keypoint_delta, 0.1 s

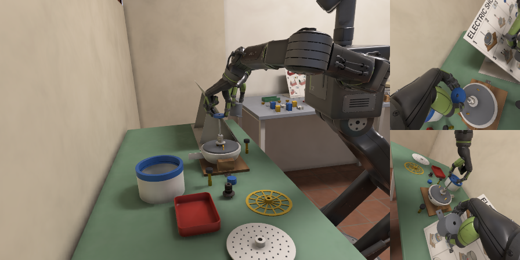R 168 266 1168, -12 98 -13, -65 -18 -74, 48, tips 15 15 124, 24 78 126, 6 79 126, -10 42 56, -22 42 51. L 70 252 963, -1 100 1, 88 1 -47, 35, tips 15 -17 125, 25 -66 126, 6 -68 125, -10 -43 56, -22 -42 51. Base. Camera 457, -2 31 95, 100 7 0

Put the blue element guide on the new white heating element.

R500500500490497489510502511t502523496i499490499m500488498r500499500l500500500 L501502500486501507512501493t502477495i498512497m500510497r500501500l501501501 B500500500
